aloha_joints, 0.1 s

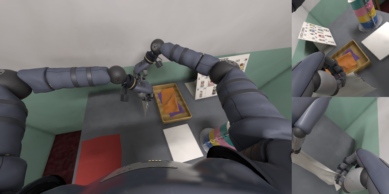R joints 79 26 -81 74 104 -68 -50, 581 -52 213, 1 -7 -100, -4 100 -7, 0, tips 15 42 123, 20 55 125, 5 56 124, -12 52 122, -28 54 109. L joints 89 27 -100 109 91 -40 -9, 423 -60 214, 0 -7 -100, -3 100 -7, 0, tips 15 -43 122, 21 -56 125, 4 -57 124, -13 -53 122, -28 -55 109. Torso joints 745. Base. Head -9 54. Camera 122 -11 666, 58 -9 -81, -15 -99 0
[1.545, 0.476, -1.743, 1.900, 1.595, -0.692, -0.163, 0.00, 0.015, -0.043, 0.122, 0.021, -0.056, 0.125, 0.004, -0.057, 0.124, -0.013, -0.053, 0.122, -0.028, -0.055, 0.109, 1.387, 0.462, -1.422, 1.287, 1.823, -1.190, -0.880, 0.00, 0.015, 0.042, 0.123, 0.020, 0.055, 0.125, 0.005, 0.056, 0.124, -0.012, 0.052, 0.122, -0.028, 0.054, 0.109, 0.745, 0.000, 0.000, 0.000, -0.150, 0.950]

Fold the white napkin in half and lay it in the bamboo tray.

[1.536, 0.405, -1.735, 1.861, 1.550, -0.675, -0.101, 0.00, 0.017, -0.054, 0.118, 0.021, -0.048, 0.122, 0.004, -0.054, 0.123, -0.013, -0.053, 0.122, -0.028, -0.055, 0.109, 1.385, 0.514, -1.413, 1.305, 1.820, -1.215, -0.909, 0.00, 0.016, 0.054, 0.117, 0.020, 0.048, 0.122, 0.005, 0.054, 0.123, -0.012, 0.052, 0.122, -0.028, 0.054, 0.109, 0.745, 0.000, 0.000, 0.000, -0.150, 0.947]
